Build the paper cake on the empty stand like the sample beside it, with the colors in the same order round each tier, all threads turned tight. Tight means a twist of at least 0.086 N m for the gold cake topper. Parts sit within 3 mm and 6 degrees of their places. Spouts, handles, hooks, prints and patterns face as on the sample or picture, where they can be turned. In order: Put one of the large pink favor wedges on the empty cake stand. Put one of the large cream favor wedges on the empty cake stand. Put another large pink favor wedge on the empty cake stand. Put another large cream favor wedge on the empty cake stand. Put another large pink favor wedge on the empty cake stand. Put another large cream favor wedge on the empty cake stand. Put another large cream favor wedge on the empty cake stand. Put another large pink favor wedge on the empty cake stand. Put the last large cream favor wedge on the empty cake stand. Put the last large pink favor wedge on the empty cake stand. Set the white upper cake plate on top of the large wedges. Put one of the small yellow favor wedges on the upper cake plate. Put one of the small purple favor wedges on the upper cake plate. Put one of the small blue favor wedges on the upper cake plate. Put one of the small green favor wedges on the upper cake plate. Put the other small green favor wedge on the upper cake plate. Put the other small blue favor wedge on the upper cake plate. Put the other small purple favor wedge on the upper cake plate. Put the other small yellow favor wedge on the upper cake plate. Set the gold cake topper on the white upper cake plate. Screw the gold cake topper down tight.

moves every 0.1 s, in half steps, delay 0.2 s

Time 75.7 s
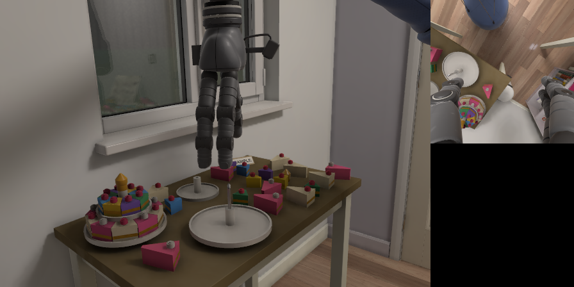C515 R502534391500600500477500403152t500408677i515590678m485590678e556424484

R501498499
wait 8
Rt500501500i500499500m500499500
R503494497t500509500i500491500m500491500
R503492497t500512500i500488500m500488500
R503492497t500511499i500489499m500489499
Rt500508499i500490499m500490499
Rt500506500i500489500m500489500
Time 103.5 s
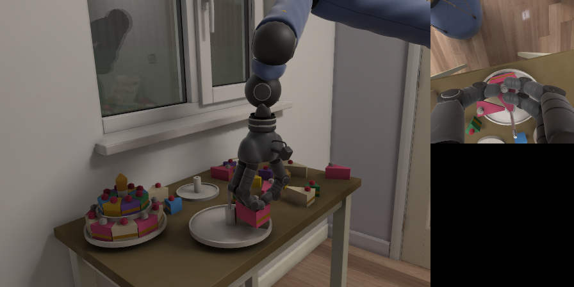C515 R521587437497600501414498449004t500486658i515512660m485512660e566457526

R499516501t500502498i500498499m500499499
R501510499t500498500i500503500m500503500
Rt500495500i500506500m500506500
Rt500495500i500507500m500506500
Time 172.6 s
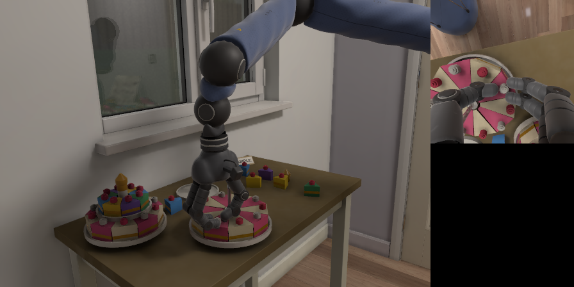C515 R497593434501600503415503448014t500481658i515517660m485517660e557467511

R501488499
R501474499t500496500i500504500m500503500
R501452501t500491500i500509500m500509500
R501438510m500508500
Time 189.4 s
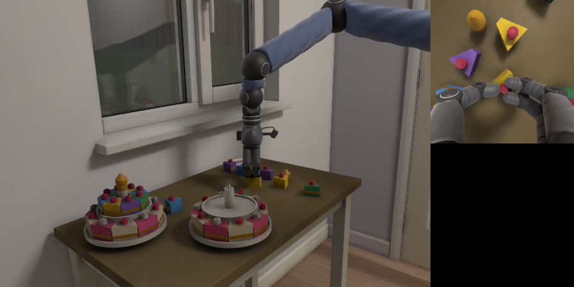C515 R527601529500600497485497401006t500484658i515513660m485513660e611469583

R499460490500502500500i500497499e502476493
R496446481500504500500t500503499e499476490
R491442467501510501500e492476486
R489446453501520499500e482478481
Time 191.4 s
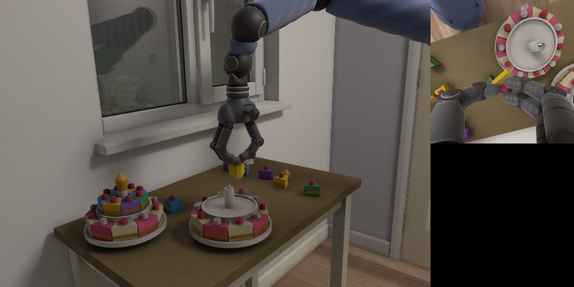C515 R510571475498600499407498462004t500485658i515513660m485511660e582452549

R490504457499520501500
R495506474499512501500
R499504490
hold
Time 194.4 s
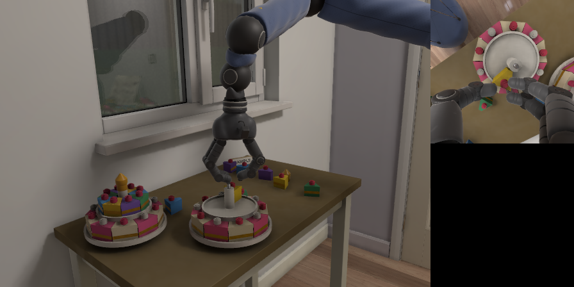C515 R508577465495600499402495481019t500479659i515520660m485519660e578457547

R537500593501482499500e558500569
R539506598501476499500e561504569
R541512598501472499500e562510570
R540516596501468499500e562512568
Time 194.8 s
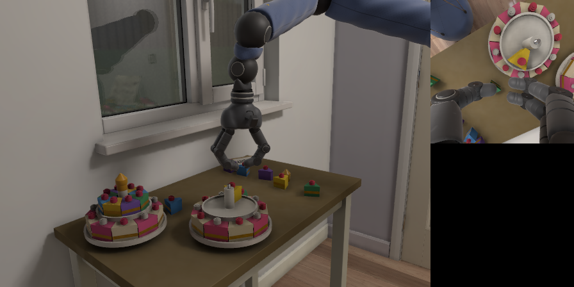C515 R515576483495600498404495471019t500479659i515520660m485520660e591456561

R540518596501464499500e563512562
R539518598501462499500e564514558
R539518598501460499500e564514555
R540520596501460499500e563516551
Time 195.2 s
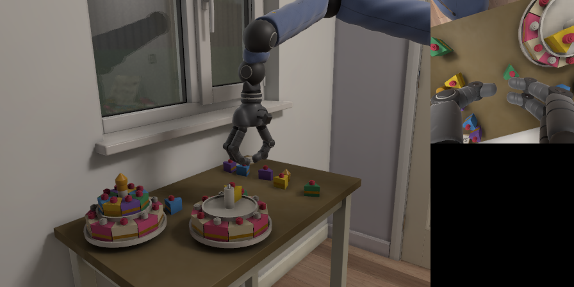C515 R523580501496600498413496451019t500479659i515520660m485520660e601457572

R540520596501462499500e563518548
R539522595501464499500e563518545
R539526595503468500500
R536528586503472500500
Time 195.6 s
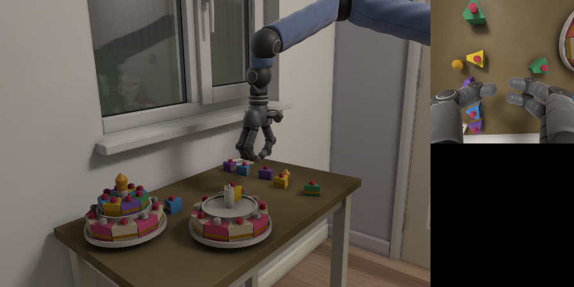C515 R531585522498600497431496428019t500479659i515520660m485520660e616460583

R530528573503478500500
R521522552503484500500e527536524
R513518529501490499500e513538518
R505512512501494499500e505528512
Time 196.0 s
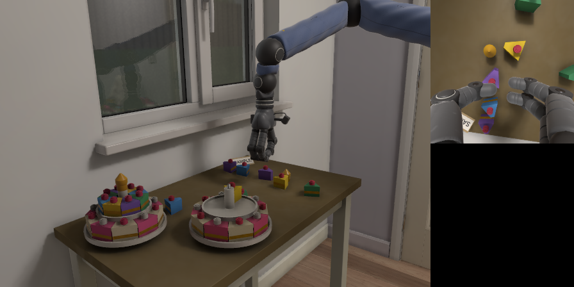C515 R539591541498600497447496415019t500479659i515520660m485520660e629465591

R503504503
R503500497
hold
hold
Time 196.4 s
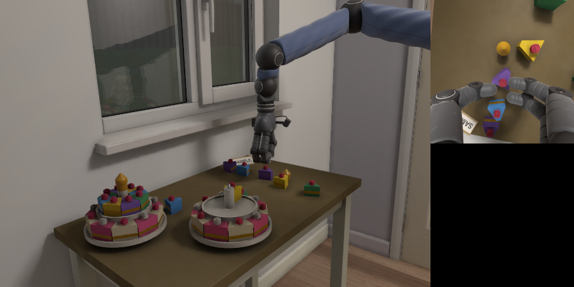C515 R540594546499600497452497412019t500479659i515520660m485520660e631470594

hold
R501504499
R501512499
R501520499
R500524497t500505500i500496500m500496500
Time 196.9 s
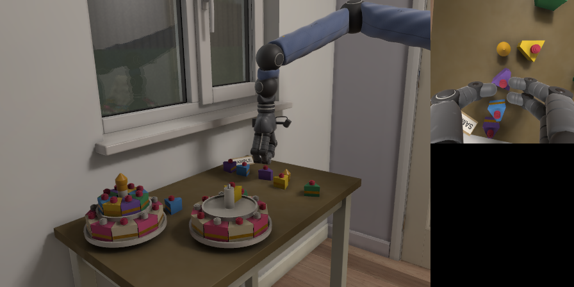C515 R541595546499600498452498412019t500479659i515520660m485520660e631471594

R500520497t500506500i500495500m500495500
R500510497i500495500m500495500
R501502499t500503500i500495500m500495500
R503498497t500503500i500495500m500495500
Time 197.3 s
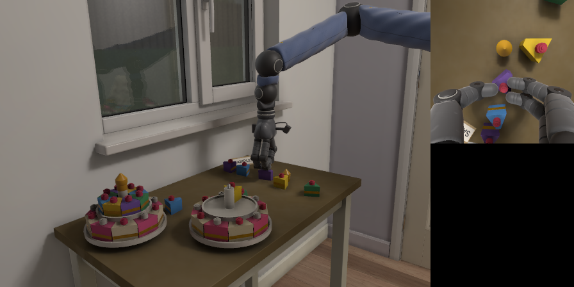C515 R540600546499600498452498412011t500483659i515516660m485516660e630473594

Rt500498500i500495500m500500499
Rt500500499i500500499m500499499
Rt500502498i500499498m500498498
Ri500500499
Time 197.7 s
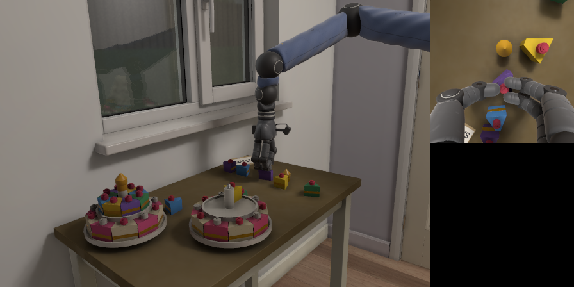C515 R540601546499600498452498412007t500483659i515512661m485514660e630473594

R500494497t500503499i500498499m500497499
R500486497
R500476497
R499458493t500503499
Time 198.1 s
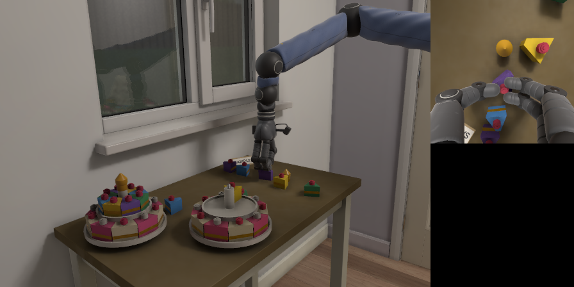C515 R540600546499600498452498412006t500485658i515513660m485513660e630473594

R495440483e502472493
R484430463m500497499e484464482
R473430441500502500500i500498499e462466470
R462444424e446468463
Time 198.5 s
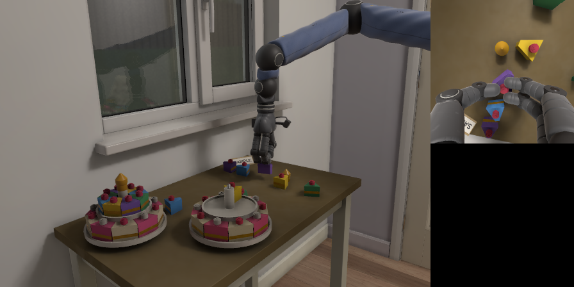C515 R540593544499600498452497412005t500485658i515513660m485513660e631470594

R457458415500502500500t500503498i500497499e434472455
R455468408500502500500e427480450
R456474405500504500500t500504498e428484449
R456476405500504500500e429486446
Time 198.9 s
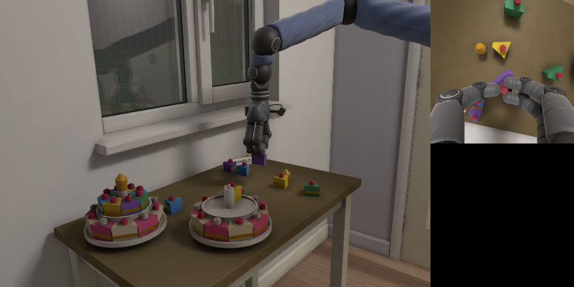C515 R532581530499600498451497413005t500485658i515512660m485513660e620462586

R456474405500504500500m500496499e431484444
R454474406499506501500e433488442
R454476406499506501500e436492442
R454474406499506501500e437492438
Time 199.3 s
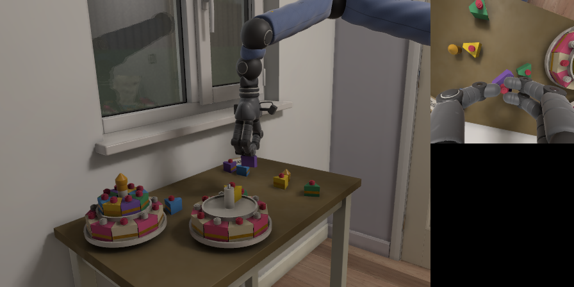C515 R522576510499600498448498415005t500485658i515512660m485513660e605457574

R456476405500504500500e437494435
R456474405500504500500e439494431
R456476405500504500500e441492427
R454480406499504501500e445496428
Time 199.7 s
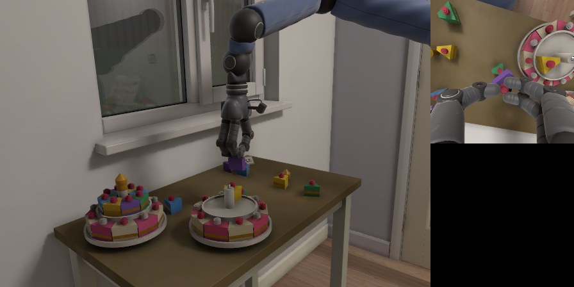C515 R511571490499600498445498417005t500485658i515512660m485513660e591454560

R457488409m500496498
R463504425
R473516441500502503500
R486520467
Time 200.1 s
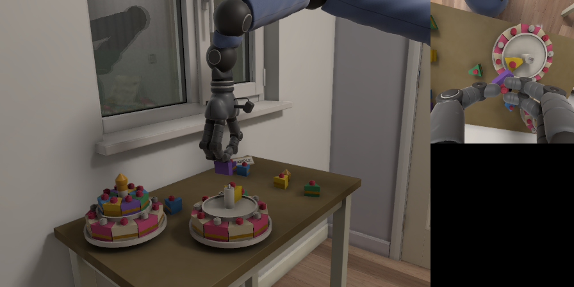C515 R500568469499600498442498418005t500485658i515512660m485513660e576453541

R495516486
R500510497
hold
hold
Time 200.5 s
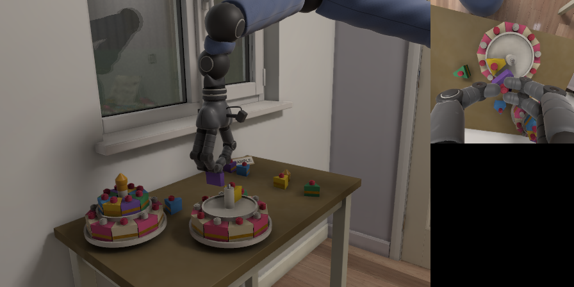C515 R497572463498600498442498419005t500485658i515512660m485512660e573456538

R503498497
hold
hold
hold
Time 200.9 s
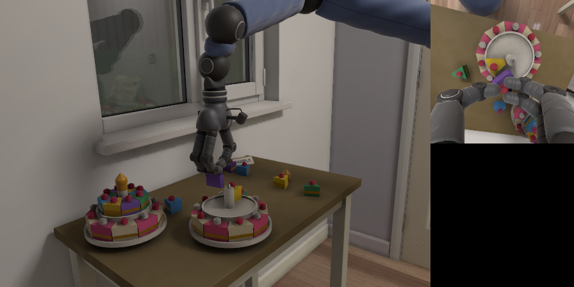C515 R497573463498600498442497419005t500485658i515512660m485512660e573456538

hold
R503504497501498501500
R503514497501494504500
R506530495501492504500e496514504
R510538493501494504500e494518503
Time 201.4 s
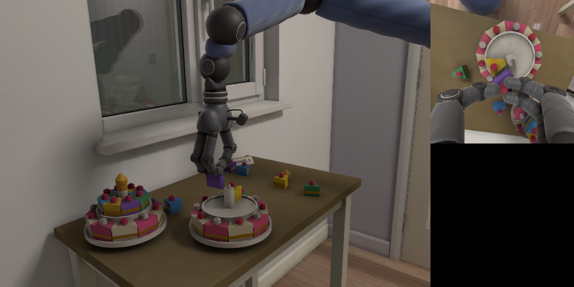C515 R497574463497600498443497418005t500485658i515512660m485512660e573457538

R509534492e494520503
R507524493t500503499i500498499
R504514496t500501500i500499500m500499500
R503510497t500499500i500501500m500501500
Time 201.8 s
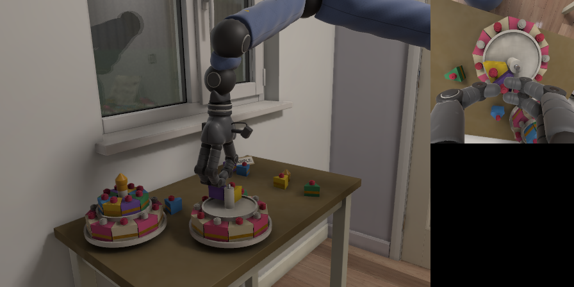C515 R498581462495600499446496416005t500485658i515512660m485512660e572459539

Rt500498500i500502500m500502500
Rt500497500i500504500m500503500
Rt500496500i500504500m500504500
Ri500504500
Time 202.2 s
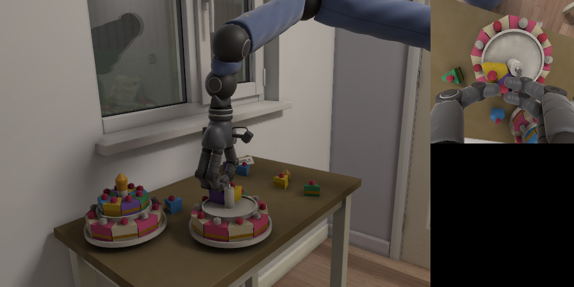C515 R498583462495600499446496416008t500483659i515514660m485514661e571461539

Rm500503500
hold
hold
R500492497
R500484497m500500499
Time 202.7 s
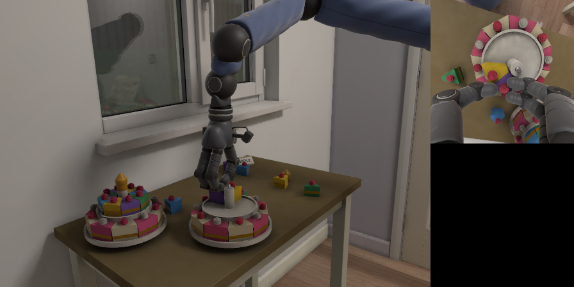C515 R498583462495600499446496416016t500480658i515518660m485518661e571461539

R503474500t500499500i500502500m500502499
R505464509
R509464527t500499500m500501500
R515472554e532486541
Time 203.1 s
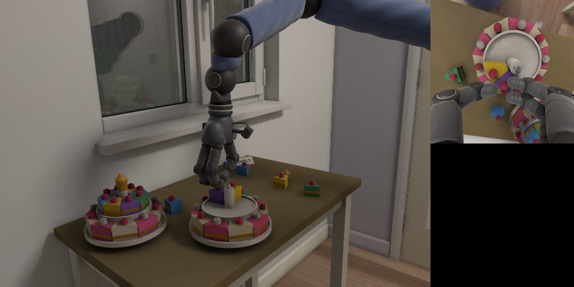C515 R498580462495600499446496416017t500480658i515519660m485519660e572459539

R521484579500502500500e542492557
R523494593e548502567
R527506600501502499500e550510568
R527510603501504499500e550514566
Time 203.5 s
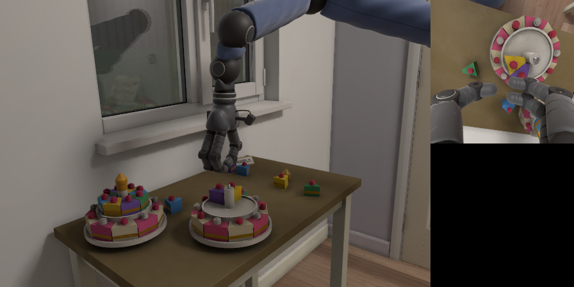C515 R502575476495600498445496417018t500479658i515520660m485520660e579456547

R526512601500506497500e551514564
R526516601500506497500e550518560
R526516601501506499500e550520557
R527516600501506499500e550520554
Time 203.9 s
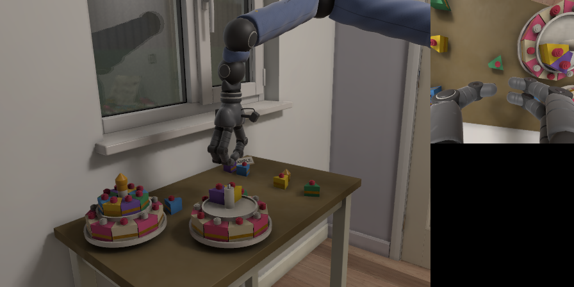C515 R507578498496600498442496418018t500479658i515520660m485520660e591458562

R527516600501506499500e550520552
R526516601500506497500e550520549
R526518601500506497500e552520547
R526518601501506499500e548522543
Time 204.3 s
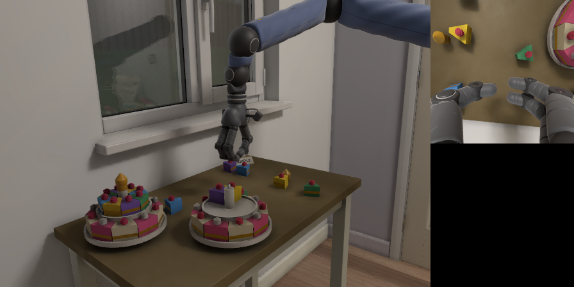C515 R514583523497600498438497421018t500479658i515520660m485520660e605462576

R527522600501506499500e548522540
R525522597501506499500e545524537
R523524590e541524533
R520524574501502499500e532522525
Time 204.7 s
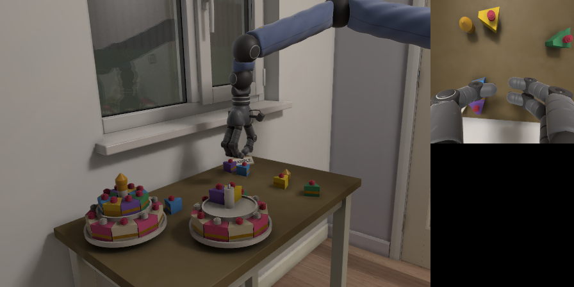C515 R519587542498600498436497424018t500479658i515520660m485520660e614465583

R516524553501502499500e518522516
R509518530e508516509
R504510513501502501500
R501504501
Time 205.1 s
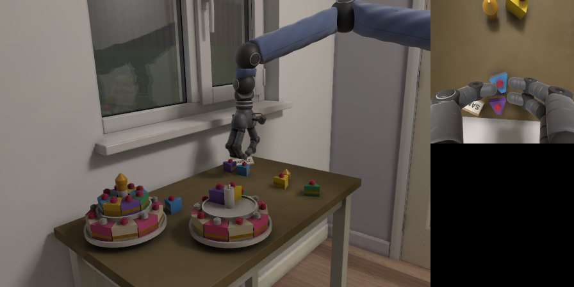C515 R523593557499600498434498425018t500479658i515520660m485520660e622470589

hold
hold
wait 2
R501504499
R501512499
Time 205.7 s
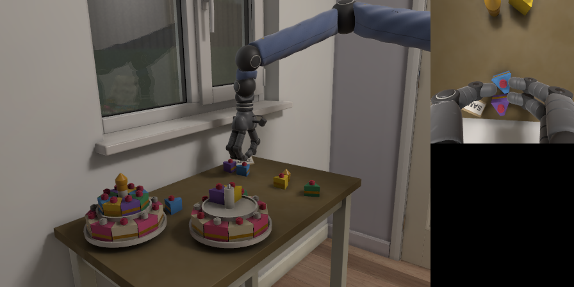C515 R523594558498600498434498425018t500479658i515520660m485520660e622470590

R501520499
R500524497t500505500i500496500m500496500
R500520497i500495500m500495500
R501510499t500505500i500495500m500495500
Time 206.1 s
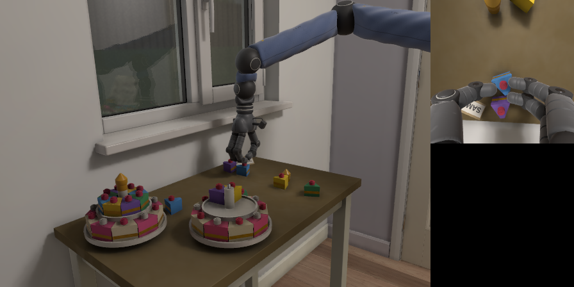C515 R523597558498600498434498425018t500479658i515520660m485520660e621472590

R501502499t500503500i500495500m500495500
Rt500503500i500495500m500495500
Rt500498500i500495500m500501500
Rt500500499i500500499m500499499
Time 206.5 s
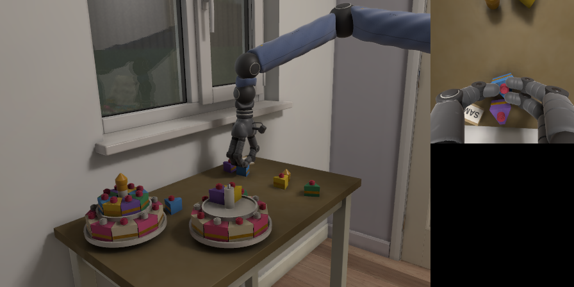C515 R523601558498600498434498425008t500484658i515515660m485515660e621474590

Rt500502498i500499498m500498498
hold
R501494499t500503499
R503486497
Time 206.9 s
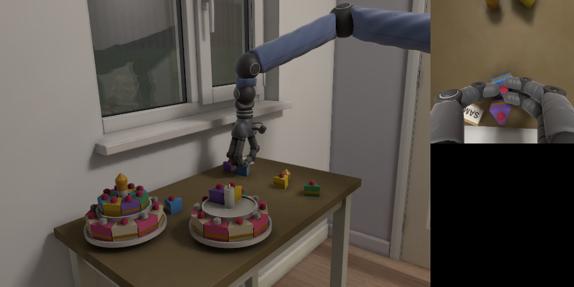C515 R523601558498600498434498425007t500484658i515513660m485514660e621474590

R502472496
R500452489500498500500e500478494
R498436477m500497499e500468492
R498428450500494500500e488468484
